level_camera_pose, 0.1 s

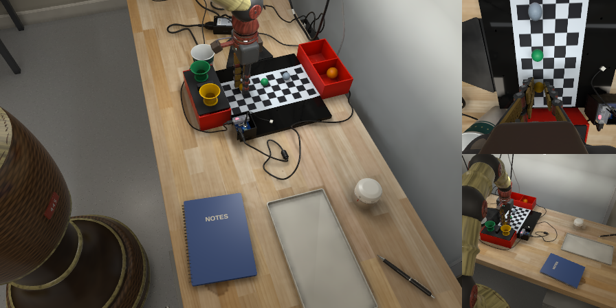R 30 799 782, -1 100 1, 32 1 -95, 23. Base. Camera 836, -1 83 55, 100 1 0
R507700446499600501532501405023 B500500500

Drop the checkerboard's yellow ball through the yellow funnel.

R507696446499600501532501405017
